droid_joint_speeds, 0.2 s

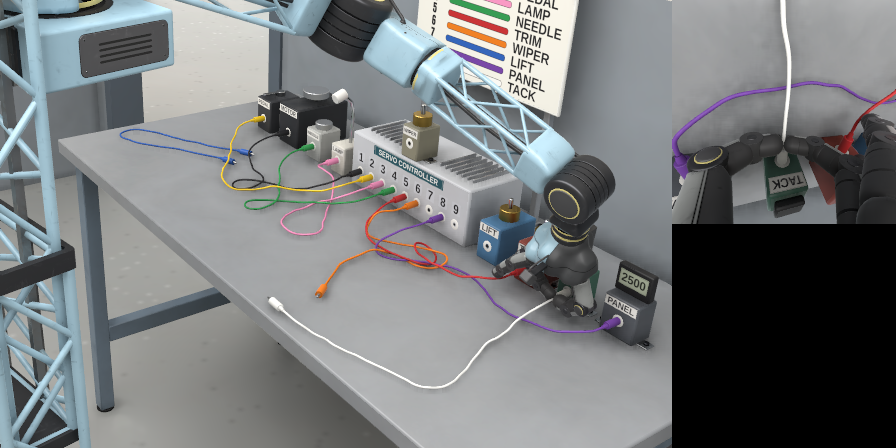R joints 11 108 -71 67 -60 -77 10, 696 -482 29, 31 20 -93, 11 96 25, 0, tips 0 -13 158, 30 106 171, 0 10 160, -30 109 170. Torso joints 805. Camera -595 -1159 866, 65 61 -45, 70 -72 4

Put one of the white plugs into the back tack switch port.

[0.00, 0.00, 0.01, 0.03, 0.01, -0.01, -0.03, 1.00, 0.000, -0.028, 0.014, 0.000, 0.028, -0.018, 0.000, 0.038, 0.028, 0.000, 0.021, -0.018, 0.000]
